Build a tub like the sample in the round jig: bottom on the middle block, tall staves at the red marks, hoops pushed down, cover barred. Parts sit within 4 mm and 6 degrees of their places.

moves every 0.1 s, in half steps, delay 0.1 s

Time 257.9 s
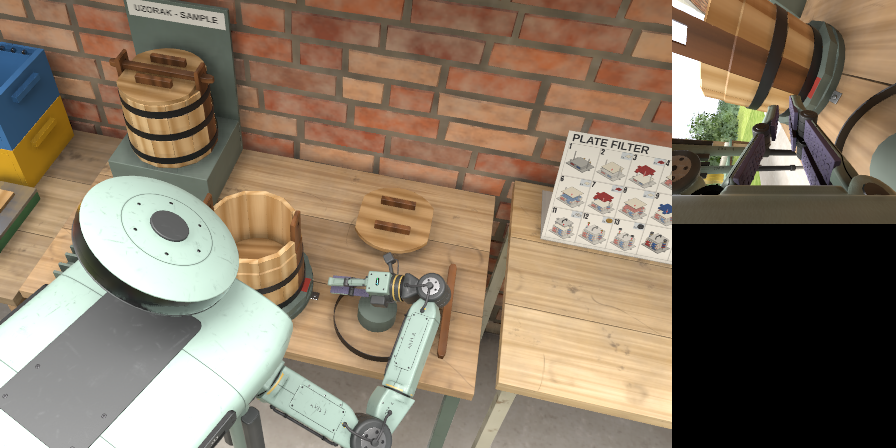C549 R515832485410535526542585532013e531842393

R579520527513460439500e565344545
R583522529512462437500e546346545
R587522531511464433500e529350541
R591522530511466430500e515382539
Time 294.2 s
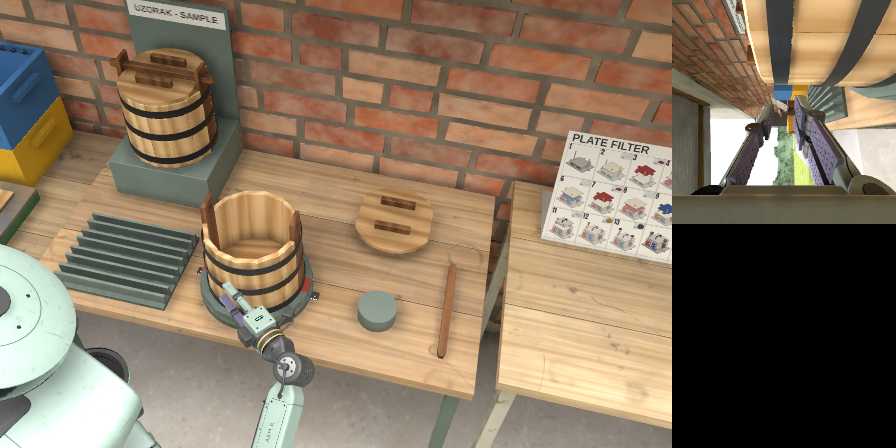C549 R454813460438502578501600498026e459848336

R540500473
R520500486
R507500496
hold
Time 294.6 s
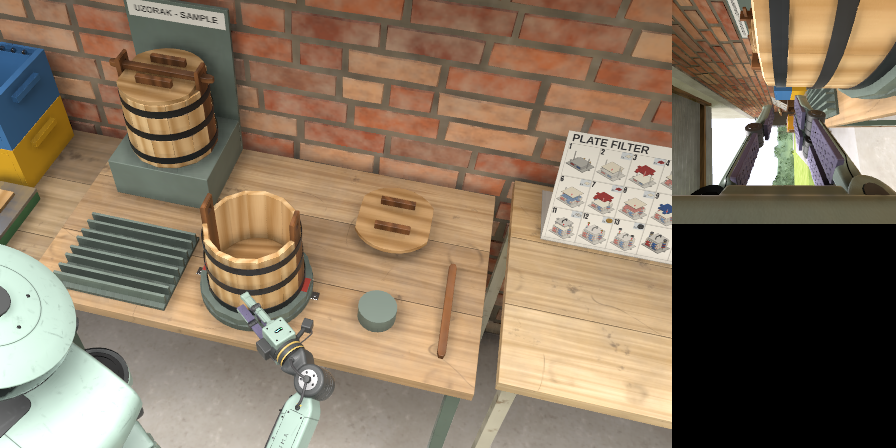C549 R463813454438502578501600498026e459847335

hold
hold
hold
B503499500
B509495500
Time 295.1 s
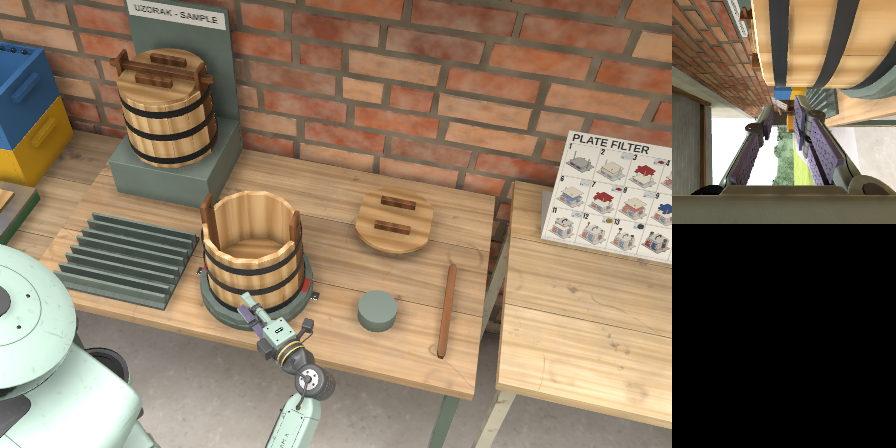C549 R463813455438502578501600498026e459847335

B519490500
B529485500
B539481500
B548477501
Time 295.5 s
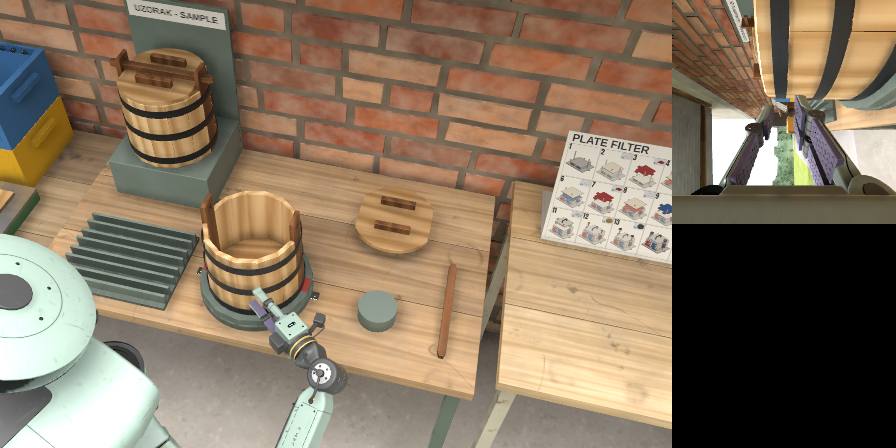C549 R471813459438502578501600498026e465847338

B555474501
B560471500
B562470500
B563469500
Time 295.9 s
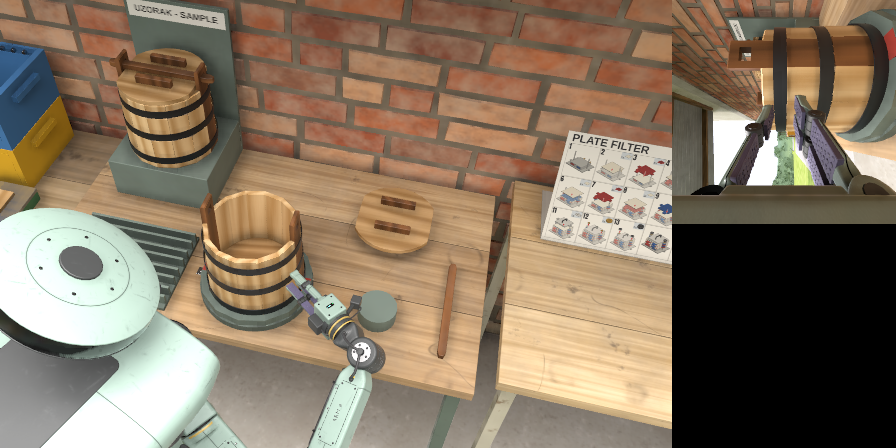C549 R493813472438502578501600498026e486847351

B563469501
B561470501
B557472501
B553474500
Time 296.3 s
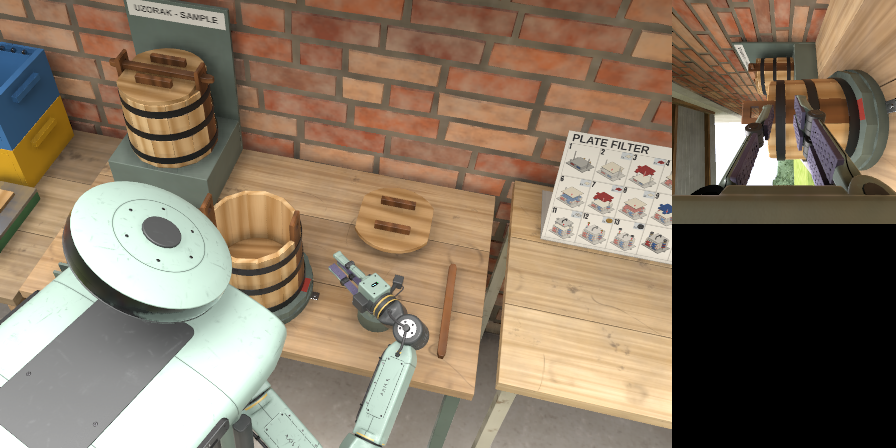C549 R517813487437502578501600498026e511847366

B546477500
B538482500
B528486500
B519491500
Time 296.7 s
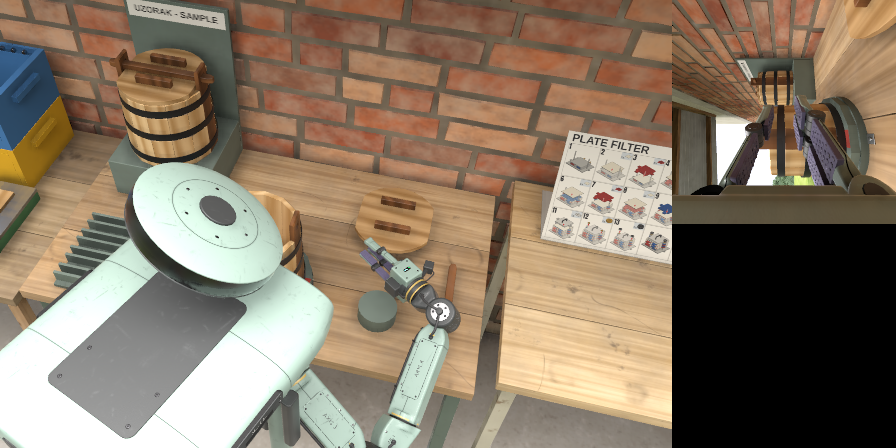C549 R534813497437502578501600498026e529847377

hold
hold
hold
hold
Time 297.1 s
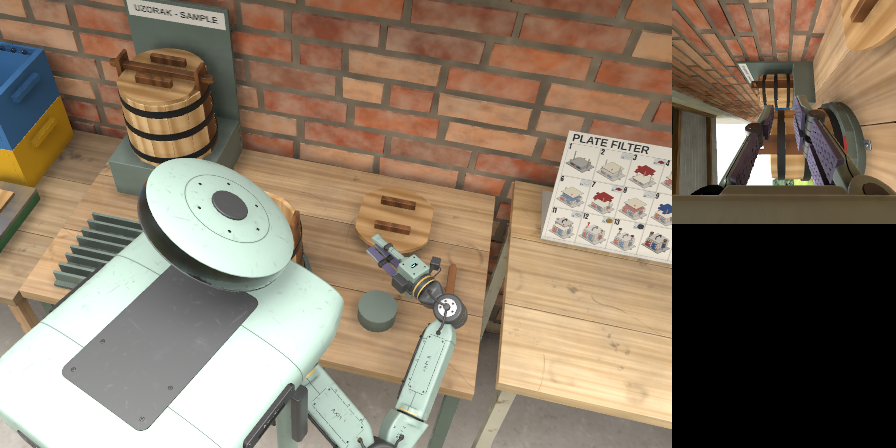C549 R537813499437502578501600498026e534847379

hold
hold
hold
R513492494499498493540
R526486493498492483540
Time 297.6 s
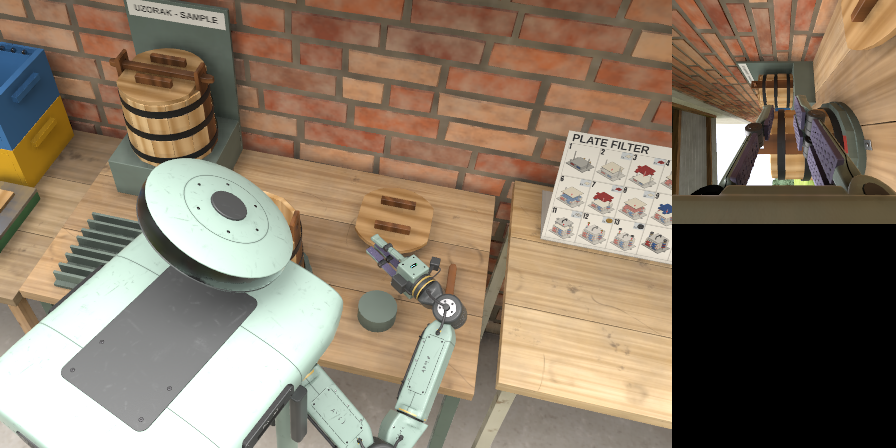C549 R537813499437502578501600498026e534847379

R529494515496482461540
R521510546496472443540
R513520565499464435540
R512524569501458433540
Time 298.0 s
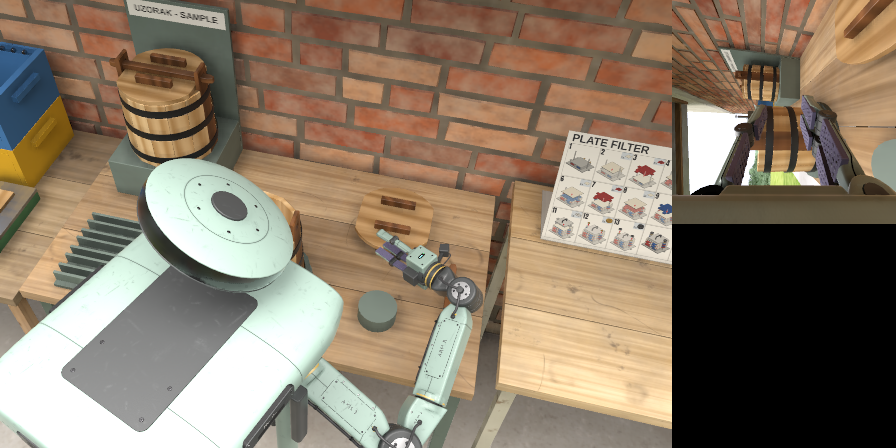C549 R542812502432519570525597498048e546836385

R512526566502456435540
R512524563503456436540
R514524562505454438540
R514522562506450442537
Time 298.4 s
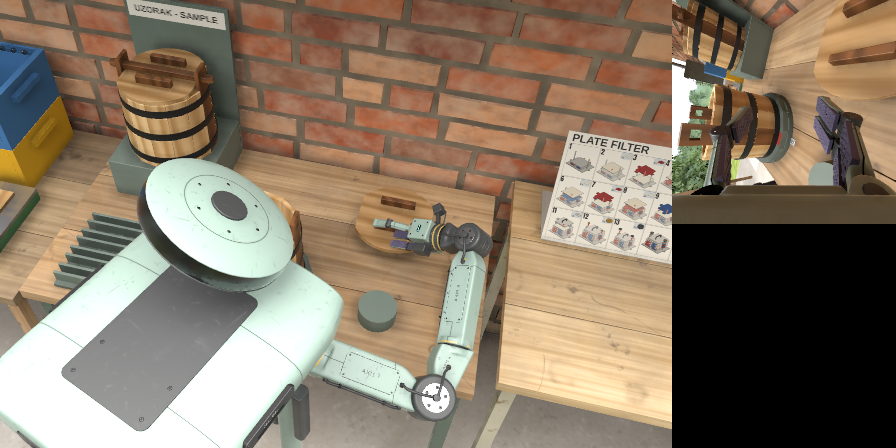C549 R545817516429552548564575514083e562819406

R514522562504448444500
R514522562506446445500
R514524559506444445500
R514524559505444448500
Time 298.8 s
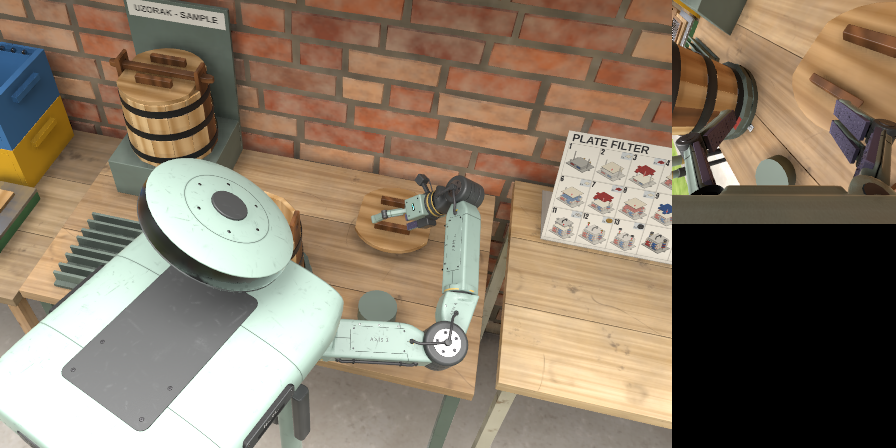C549 R548822529441577526578545544118e567805429

R515522561504442449500
R515522564504438449500
R516522562502438451500
R516524562502438451500
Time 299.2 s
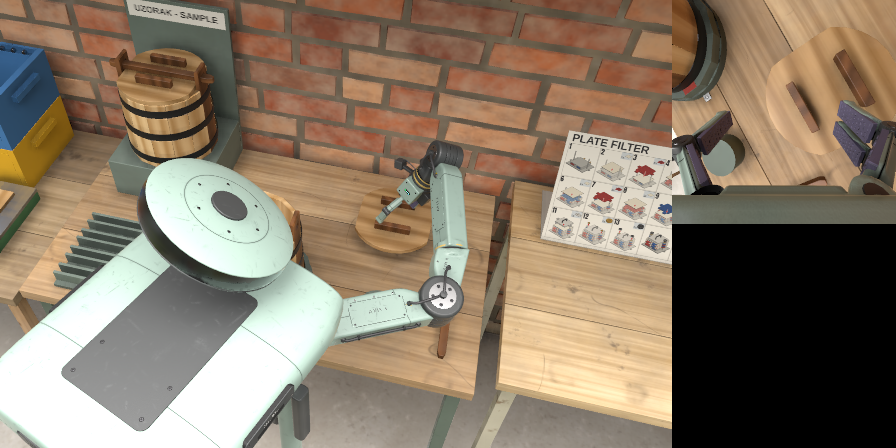C549 R551826541464593509564518575120e565794449

R517526559501438452500
R516530552499444456500
R510540536501462470500
R507546520501482486500
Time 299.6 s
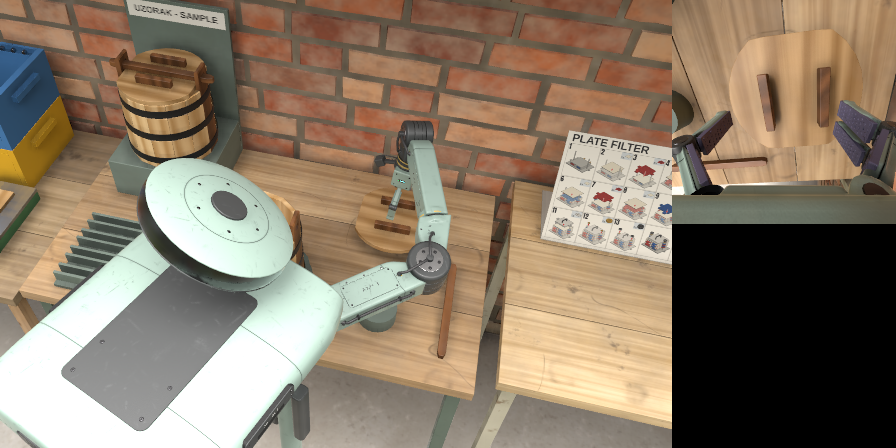C549 R554831553493600500529502596120e560787464

R504536507
hold
R500504500
hold
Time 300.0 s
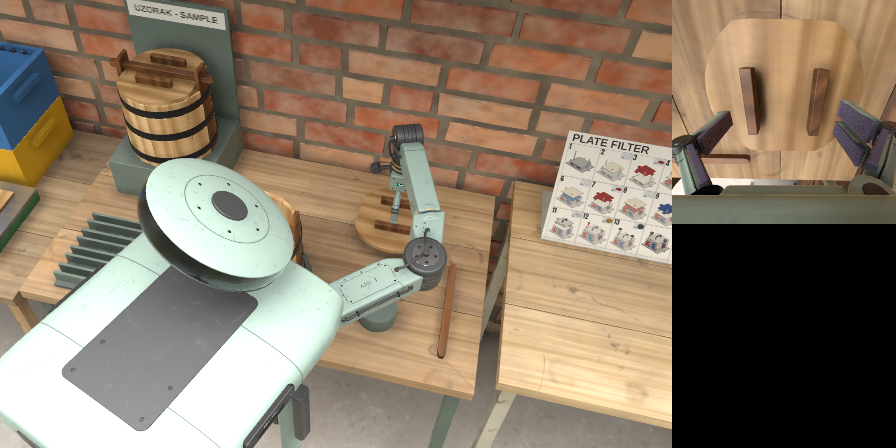C549 R554837556499600500522501598120e559789467

hold
hold
R500516500
R501530502502502499500
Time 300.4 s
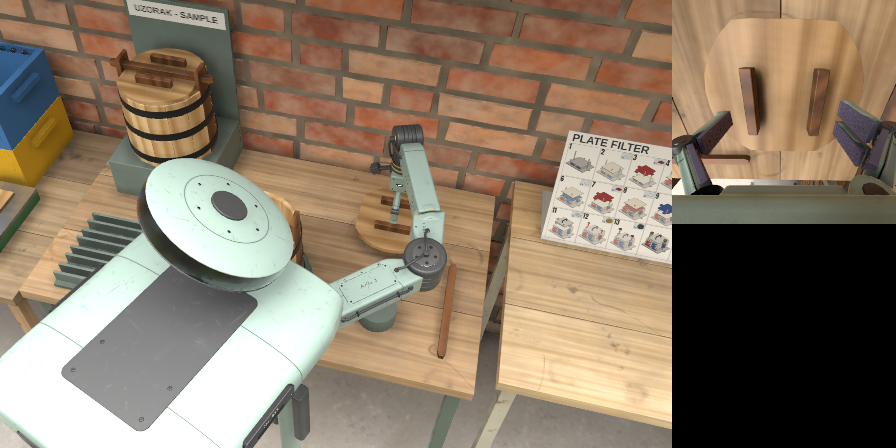C549 R555837556500600500522500598120e559789467

R501542502
R502540499
R502536499
R500530500
